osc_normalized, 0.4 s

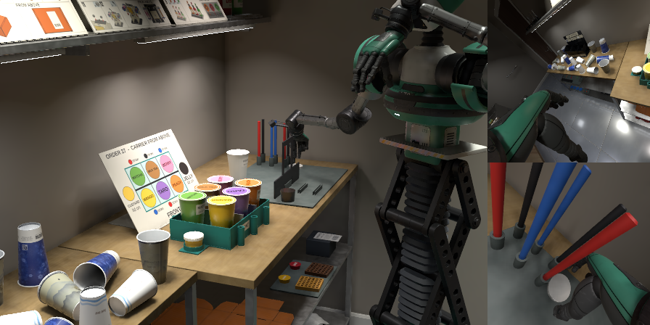R -94 -806 52, -1 1 -100, -74 -68 0, 76, tips 15 1 124, 24 93 125, 6 93 125, -10 40 66, -21 39 60. L 412 179 530, 0 0 -100, -100 0 0, 96, tips 15 12 123, 21 -106 124, 4 -106 125, -13 -107 122, -28 -104 102. Base. Camera 1519 1323 754, -52 -82 -26, -84 54 -1

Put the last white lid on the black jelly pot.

[-0.019, -0.026, -0.163, 0.000, 0.000, 0.000, -0.58, 0.000, 0.000, 0.000, 0.000, 0.000, 0.000, 0.000, 0.000, 0.000, 0.000, 0.000, 0.000, 0.000, 0.000, 0.000, 0.000, 0.000, 0.000, 0.000, 0.000, 0.000, -1.00, 0.000, 0.000, 0.000, 0.000, 0.000, 0.000, 0.000, 0.000, 0.000, 0.000, 0.000, 0.000, 0.000, 0.000, 0.000, 0.000, 0.000, 0.000]
